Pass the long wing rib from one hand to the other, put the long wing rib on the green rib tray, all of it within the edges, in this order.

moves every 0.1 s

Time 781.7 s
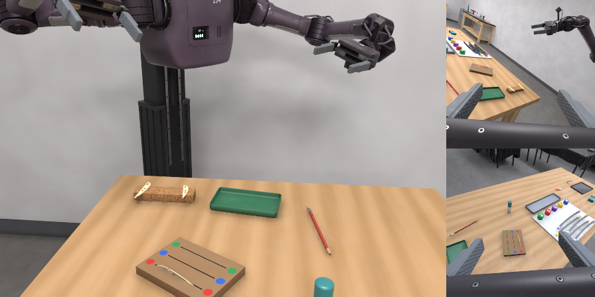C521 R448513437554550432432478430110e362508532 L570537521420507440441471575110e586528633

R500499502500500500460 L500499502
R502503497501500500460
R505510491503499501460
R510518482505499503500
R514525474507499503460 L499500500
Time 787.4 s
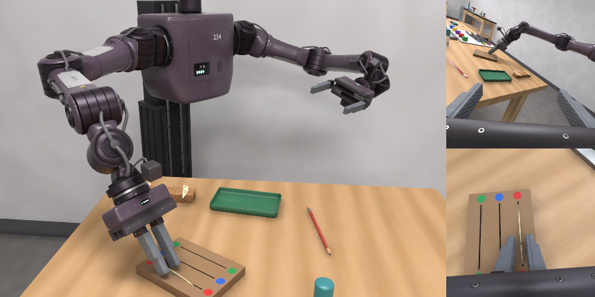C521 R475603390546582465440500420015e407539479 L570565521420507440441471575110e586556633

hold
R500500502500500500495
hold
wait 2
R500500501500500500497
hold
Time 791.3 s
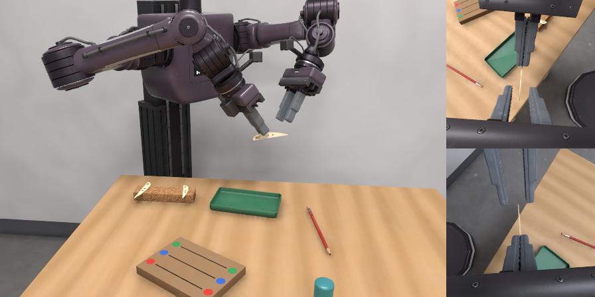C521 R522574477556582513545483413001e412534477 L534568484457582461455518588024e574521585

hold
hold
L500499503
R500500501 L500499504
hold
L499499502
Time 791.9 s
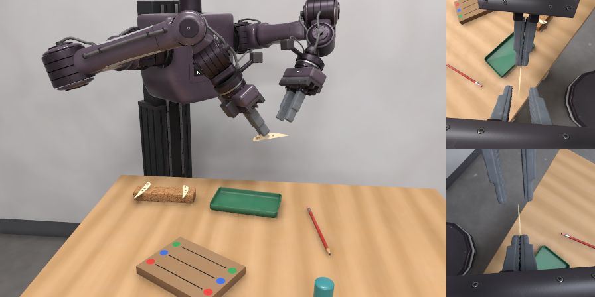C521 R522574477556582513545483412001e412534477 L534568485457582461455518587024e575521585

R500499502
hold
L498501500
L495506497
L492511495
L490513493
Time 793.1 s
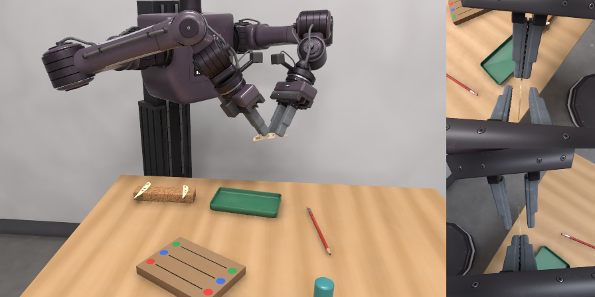C521 R522574477556582513545483412001e412534477 L528575480457582461455518588024e572525580

hold
L499499502500500501495
hold
hold
hold
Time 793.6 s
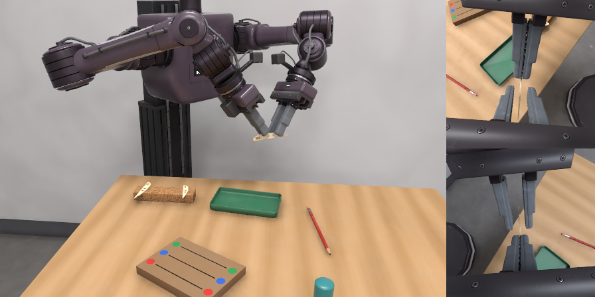C521 R522574477556582513545483412001e412534477 L528575480456581462455517588019e572525580

L500499502500500500495
hold
L500499501500500499496
hold
L500499502500500500497
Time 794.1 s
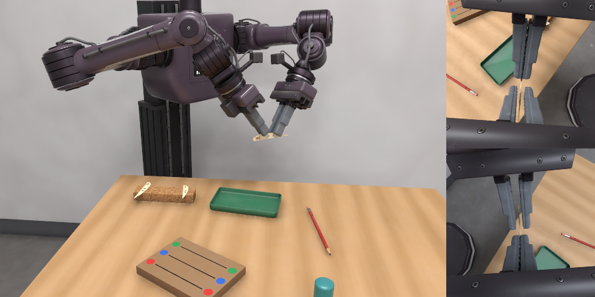C521 R522574477556582513545483412001e412534477 L528575480457582462455517588004e571524580

hold
L500500502500500500497
hold
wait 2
R500499501500500500525
hold
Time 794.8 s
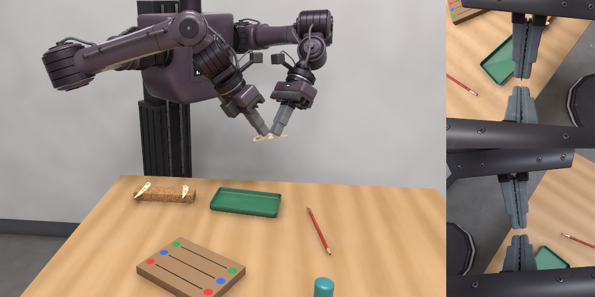C521 R522574477556582513545483412001e412534477 L528575480457582462455517588001e572524580

hold
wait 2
R500499502
hold
hold
R493492500
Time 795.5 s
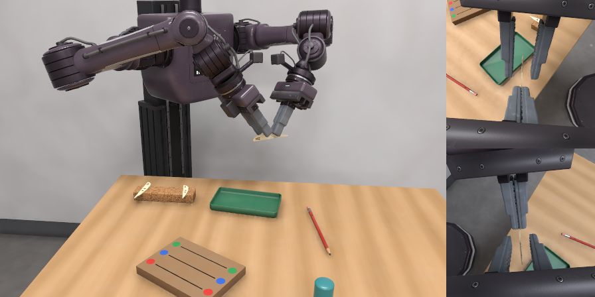C521 R522574477556582513545483412025e412534477 L528576480457582462455517588001e571524580

R485485496 L499499500499500500500
R475480491499502500500 L495500495498501499500
R467479485500504500500 L490503488497503497500
R462485475500508500500 L485508480495504496500
R461494467500512500500 L481514474494505495500
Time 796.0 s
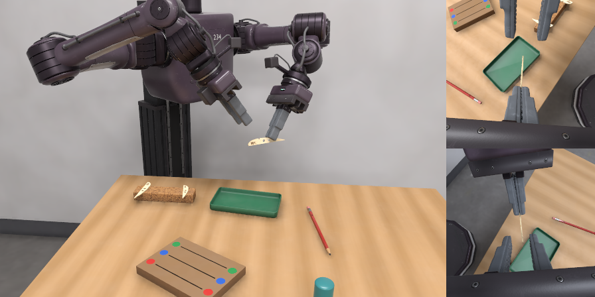C521 R508565469557582509539482410025e401532482 L524577474458581460459523588001e567525576

R461500465500513500500 L479520471493506494500
R462501464500514500500 L479523470493506494500
R462500465500515500500 L482524475493505495500
R461501465500514501500 L486522480494504496500
R464501468500513501500 L490517486496503497500
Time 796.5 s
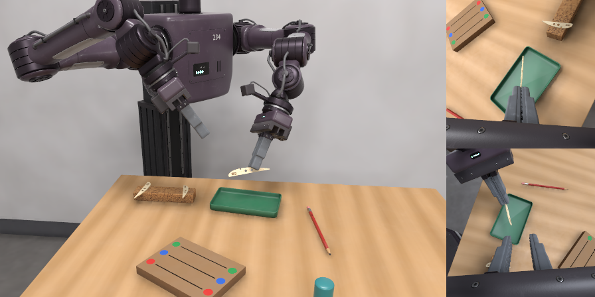C521 R486566448557582494514483402025e387531491 L514590458462581455471536589001e554529565

R469500471499512500500 L493512491497502498500
R476500478499509500500 L496506497498501499500
R484500487500506500500
R492499495
L501499502
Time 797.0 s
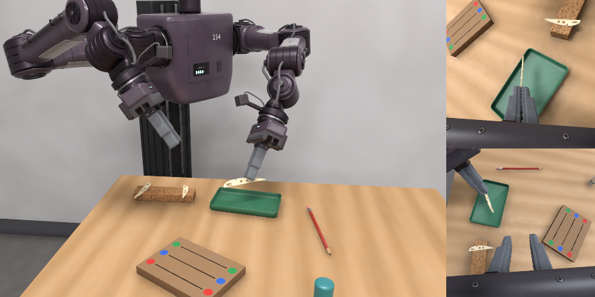C521 R474566437556581486499483401025e383531495 L512594456462580453474539588001e551530563

R500499501
hold
L499500502
L500507502
L500514501
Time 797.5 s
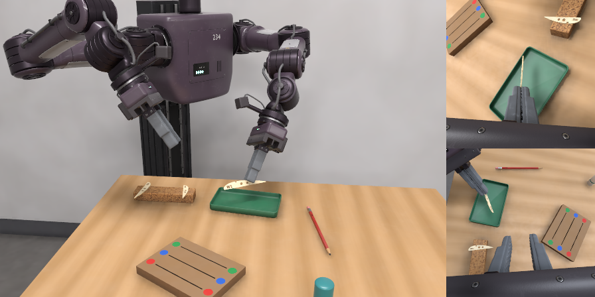C521 R474566437556581485499483401025e383531495 L512595456462580453474539588001e551531563

L501518501
L501518501
L500516502
L500512502
L500506502
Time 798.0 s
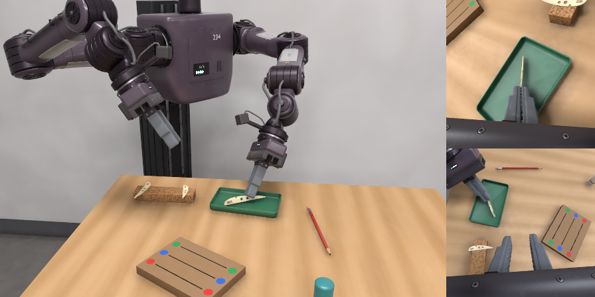C521 R474566437556582485499483401025e383531495 L512605455462580453474539588001e550536562

hold
hold
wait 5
L500498502500500500514
hold
L500499502
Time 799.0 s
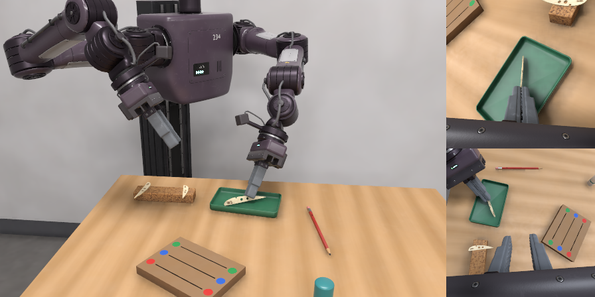C521 R474566437556581485499483401025e383531495 L512605455462580453474539588001e550536562

hold
hold
hold
hold
hold
L502491505500500500509
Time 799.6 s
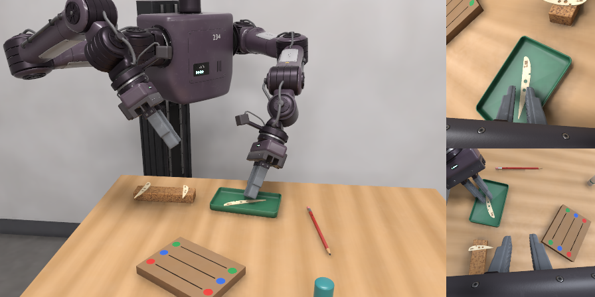C521 R474566437556582485499483401025e383531495 L512605455462580454474539588014e550536562

L505482508
L508472511
L509465514
L511460517e516486511
L512458517e515483512
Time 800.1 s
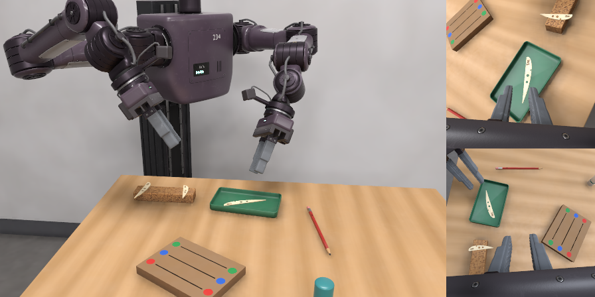C521 R474566437556581485499483401025e383531495 L516589461462580453474539588023e559529568

L511461516e510480510
L509466514e507484508
L507475511
L504483507
L502491504
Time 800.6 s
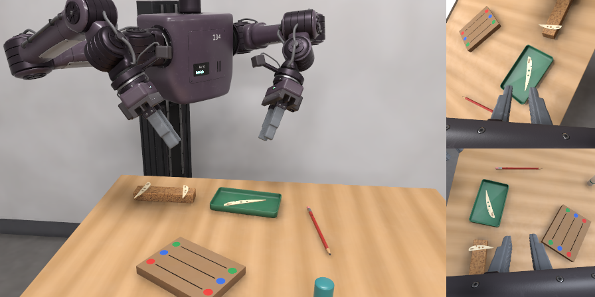C521 R474566437556581485499483401025e383531495 L521573467462580453474539588023e564521573

hold
L500499502
hold
hold
hold
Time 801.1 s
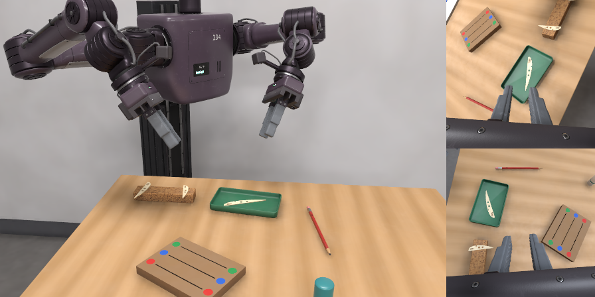C521 R474566437556582485499483401025e383531495 L521572467462580454474539588023e564521573

hold
hold
hold
hold
hold
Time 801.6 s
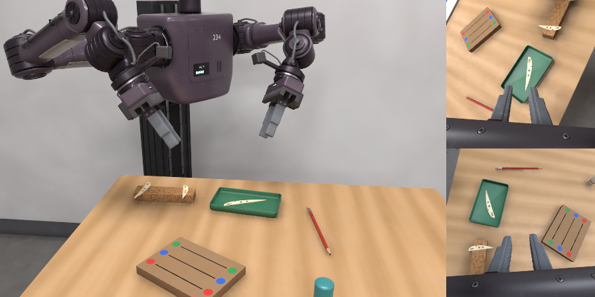C521 R474566437556582485499483401025e383531495 L521572467462580454474539588023e564521573

done
